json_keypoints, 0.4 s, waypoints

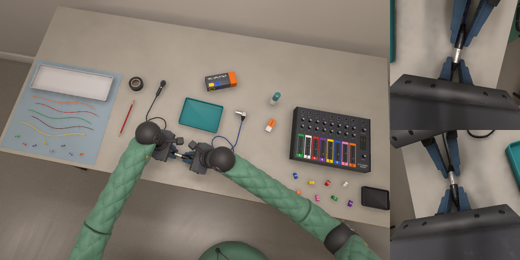R 642 262 796, 19 60 -78, 95 -31 0, 18. L 660 316 795, -11 -34 -93, -95 30 0, 18. Camera 423 225 1843, 31 0 -95, 0 -100 0
{"right": {"points": [619.1, 190.4, 888.9, 624.5, 268.0, 795.7, 660.2, 256.5, 795.7]}, "left": {"points": [672.4, 356.3, 907.0, 641.6, 321.4, 794.8, 677.4, 310.1, 794.8]}}

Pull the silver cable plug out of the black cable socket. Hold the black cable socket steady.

{"right": {"points": [619.2, 189.8, 888.6, 632.6, 265.2, 795.6, 652.1, 259.0, 795.7]}, "left": {"points": [674.7, 361.9, 909.0, 652.1, 324.6, 796.8, 671.1, 318.6, 796.7]}}
